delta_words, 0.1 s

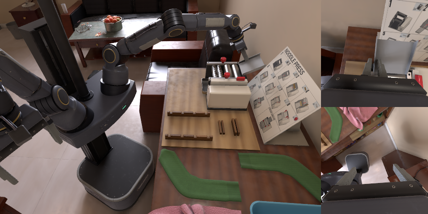R -315 392 256, 0 100 0, -52 0 -86, 110. L 431 593 979, 51 86 -7, -11 -1 -99, 15. Base. Camera 786, -4 69 72, 100 6 0

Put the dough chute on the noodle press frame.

R left 1 tipaway 0 L left 20 up 33 away 2 B500500500
